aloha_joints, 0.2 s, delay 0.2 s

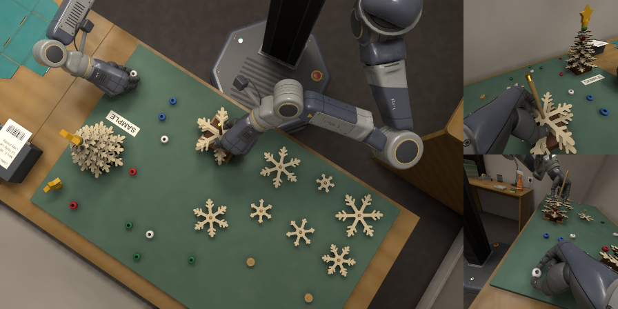R joints 72 68 -83 74 111 -100 -64, 375 -319 28, -40 13 -91, 23 97 4, 9, tips 17 29 125, 16 61 126, 6 44 74, -10 41 66, -21 39 60. L joints 37 65 -84 121 39 -73 81, 428 -9 102, -1 -43 -90, -99 12 -4, 15, tips 15 -25 125, 15 -67 126, 7 -44 68, -10 -41 61, -22 -40 55. Torso joints 513. Base. Camera 582 96 1173, -11 -5 -99, -44 90 0
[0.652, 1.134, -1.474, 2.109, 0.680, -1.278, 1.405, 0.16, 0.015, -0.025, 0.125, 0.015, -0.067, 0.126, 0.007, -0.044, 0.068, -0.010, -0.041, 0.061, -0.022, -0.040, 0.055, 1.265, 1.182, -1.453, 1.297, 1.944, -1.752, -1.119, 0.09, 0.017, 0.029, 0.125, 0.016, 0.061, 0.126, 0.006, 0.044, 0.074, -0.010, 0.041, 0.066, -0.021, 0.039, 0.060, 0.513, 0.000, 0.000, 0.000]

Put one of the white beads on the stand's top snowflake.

[0.684, 1.078, -1.557, 2.093, 0.597, -1.222, 1.403, 0.01, 0.015, -0.029, 0.124, 0.015, -0.064, 0.125, 0.007, -0.044, 0.068, -0.010, -0.041, 0.061, -0.021, -0.040, 0.055, 1.247, 1.243, -1.410, 1.367, 2.016, -1.759, -1.012, 0.00, 0.015, 0.034, 0.123, 0.016, 0.056, 0.124, 0.006, 0.044, 0.070, -0.010, 0.041, 0.062, -0.020, 0.039, 0.056, 0.513, 0.000, 0.000, 0.000]
